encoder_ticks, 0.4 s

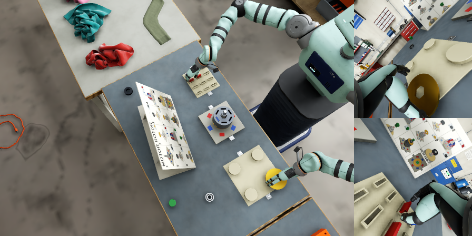R joints 48 76 -47 99 69 -65 59, 560 -388 37, 0 -12 -99, 100 0 0, 22, tips 13 15 105, 13 63 106, 5 36 62. L joints 92 83 -109 126 44 -55 109, 485 279 44, 8 -1 -100, -100 1 -8, 81, tips 13 22 96, 17 -101 97, 3 -102 98. Torso joints 229. Base. Camera 930 186 1279, -14 -31 -94, -86 50 -4
2592,2911,1510,3172,2833,1309,2715,22,13,15,105,13,63,106,5,36,62,3096,2995,812,3476,2553,1424,3290,81,13,22,96,17,-101,97,3,-102,98,229,0,0,2048

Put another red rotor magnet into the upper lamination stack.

2593,2906,1509,3170,2830,1308,2716,22,13,15,105,13,63,106,5,36,62,3096,2995,812,3476,2553,1424,3291,81,13,23,97,17,-102,97,3,-102,99,229,0,0,2048
